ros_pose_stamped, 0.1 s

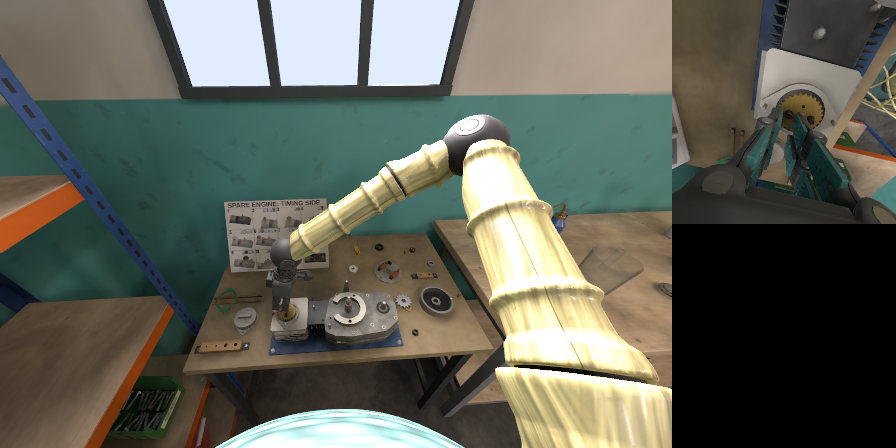R 566 138 931, 2 21 -98, -100 6 -1, 16. Camera 137 -7 1576, 79 -6 -61, -7 -100 0
pose: {position: {x: 0.5664, y: 0.1383, z: 0.9312}, orientation: {x: -0.682, y: 0.724, z: 0.070, w: 0.079}}
gripper: {position: 0.0162}

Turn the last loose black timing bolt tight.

pose: {position: {x: 0.5606, y: 0.1376, z: 0.9311}, orientation: {x: -0.797, y: 0.594, z: 0.083, w: 0.066}}
